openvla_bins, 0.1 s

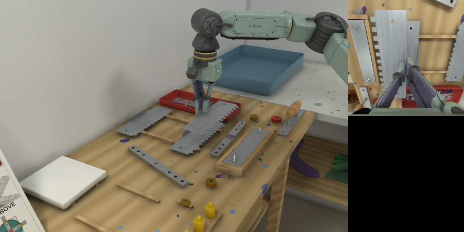R 85 -26 1079, -1 90 43, -85 -24 48, 1. Base. Camera 1366, 0 -90 -43

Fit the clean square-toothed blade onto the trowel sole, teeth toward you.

144 132 118 128 128 128 0 128 128 128
